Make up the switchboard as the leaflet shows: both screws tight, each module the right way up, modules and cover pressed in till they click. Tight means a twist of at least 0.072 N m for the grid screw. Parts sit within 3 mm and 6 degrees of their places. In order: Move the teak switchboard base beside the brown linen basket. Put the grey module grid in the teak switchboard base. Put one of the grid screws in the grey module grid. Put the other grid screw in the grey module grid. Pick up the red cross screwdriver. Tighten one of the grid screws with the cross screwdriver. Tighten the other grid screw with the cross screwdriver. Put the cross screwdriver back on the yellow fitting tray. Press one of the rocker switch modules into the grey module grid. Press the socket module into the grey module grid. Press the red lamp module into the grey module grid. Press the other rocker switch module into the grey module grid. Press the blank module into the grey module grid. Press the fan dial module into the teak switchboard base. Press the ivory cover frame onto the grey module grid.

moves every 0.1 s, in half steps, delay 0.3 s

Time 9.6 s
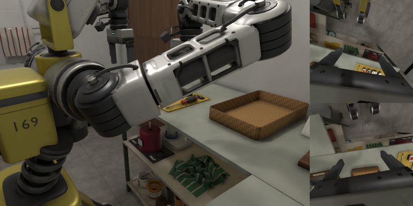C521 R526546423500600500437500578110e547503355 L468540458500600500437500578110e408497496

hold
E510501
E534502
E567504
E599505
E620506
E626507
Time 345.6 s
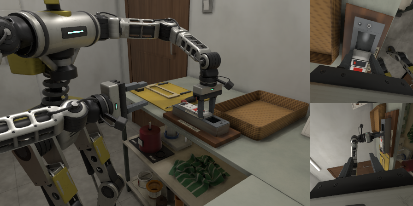C521 R492549407574500567500600500048e394545326 L549591454500600500417500444048e513512512

L500500500
hold
hold
hold
L499500502500500500514
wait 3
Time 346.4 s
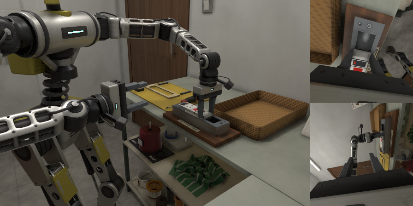C521 R492549407574500567500600500048e394545326 L549591454500600500417500444048e513512513

L499492502
L495476509
L485466527
L467470558
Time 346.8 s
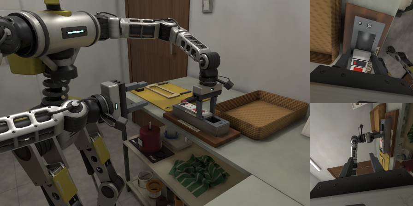C521 R492549407574500567500600500048e394545327 L548591454500600500417500444062e513512513

L450482584
L444488594
L443492596
L443494596
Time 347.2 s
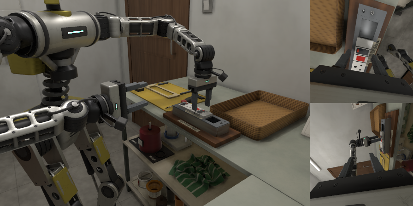C521 R492549407574500567500600500048e394545327 L543584463501600500417500444062e511509521

L443498596
L443498596
L443498598
L443498598
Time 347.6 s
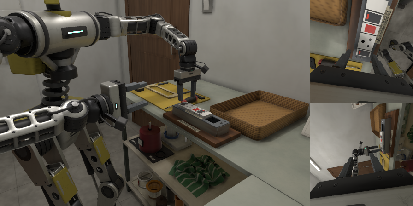C521 R492549407574500567500600500048e394545327 L531583484501600499417500444062e498507542

L442500595
L442500595
L443502596e384510539
L443502596e381512529
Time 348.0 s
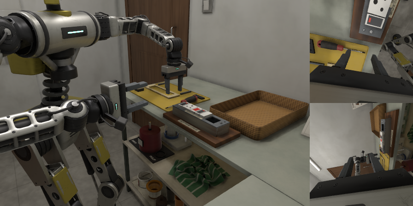C521 R492549407574500567500600500048e394545326 L518582505501600499417500444062e478508559

L443502596e381510518
L443504596e388500508
L443506598e391500499
L443506598502500501500e400494491
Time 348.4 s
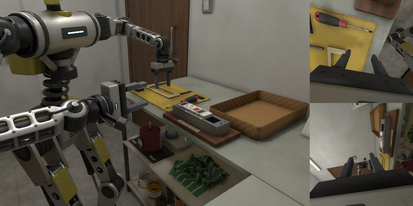C521 R492549407574500567500600500048e394545326 L506582526501600499417500444062e453510568

L443506596e413494486
L443506596e421492482
L443508596e431496480
L443512596e445492481
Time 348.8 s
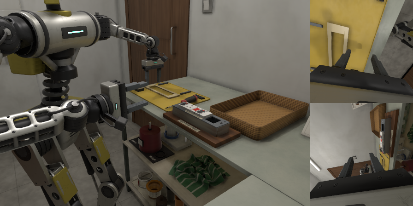C521 R492549407574500567500600500048e394545326 L493583547500600500417500444062e429510568

L444516594e453496482
L449518587
L457520573e485488494
L470522550e498482499
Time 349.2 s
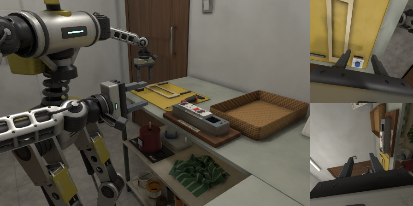C521 R492549407574500567500600500048e394545326 L481586568500600500417500444062e414509564

L482520530e504490501
L495510513
L499502504
hold
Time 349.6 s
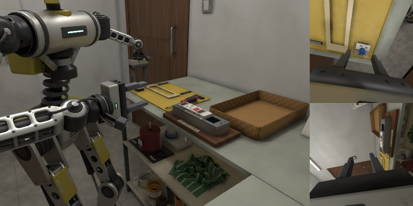C521 R492549407574500567500600500048e394545327 L473590581500600500417500444062e409506562

hold
L500514494e511490504
L500528489e519482507
L500534489
L498532495500498500500
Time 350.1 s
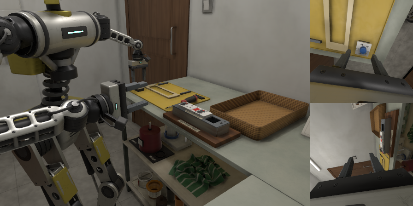C521 R492549407574500567500600500048e394545326 L472591582500600500417500444062e409506562

L499530497
L500524500
L502512501
L500504500
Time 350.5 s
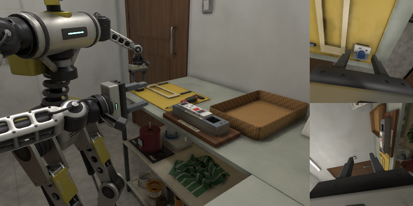C521 R492549407574500567500600500048e395545326 L472597581500600500417500444062e413505563

hold
hold
L500500500500500500460
L500500500500500500460
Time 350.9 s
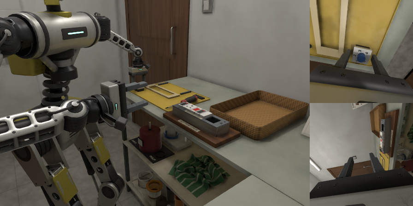C521 R492549407574500567500600500048e395545326 L472601580500600500418500443062e414506564

L500500500500500500460
L500500500500500500490
L500500500500500500490
L500500500500500500490
L500496500
L503480497
L507462488e489488496
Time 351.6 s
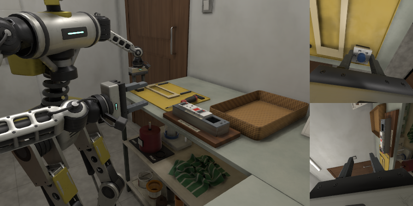C521 R492549407574500567500600500048e395545326 L472601580500600500418500443048e414506564

L521450463e493482497
L537448437e510482502
L548458420e525490508
L554466410e536500512
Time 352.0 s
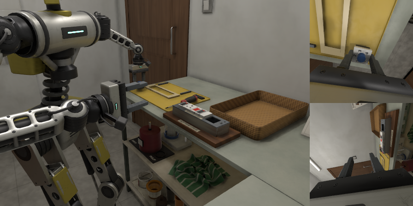C521 R492549407574500567500600500048e394545326 L473595578500600500418500443048e413504563

L558472407e547502516
L556480406e560508517
L558484407e571512517
L558486407e585514514
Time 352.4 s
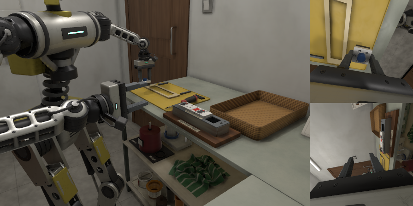C521 R492549407574500567500600500048e394545326 L484586561500600501418500443048e417502565

L558486405e588514511
L558488405
L557490404
L557492404
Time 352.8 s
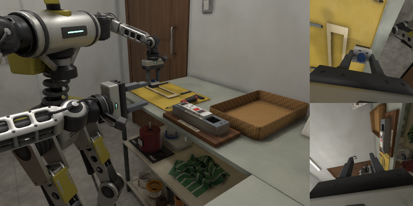C521 R492549407574500567500600500048e394545327 L497583540500600500418500443048e432504568

L558494405
L558494405
L558494405
L557494404e606506449
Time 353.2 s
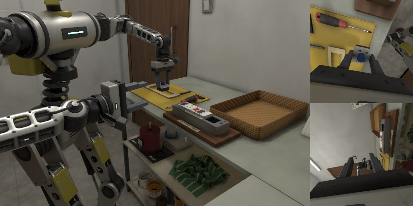C521 R492549407574500567500600500048e394545326 L507581522500600500417500443048e455507568

L557496404e598500441
L558496405e590502434
L558498405e585504426
L557500404e575504422
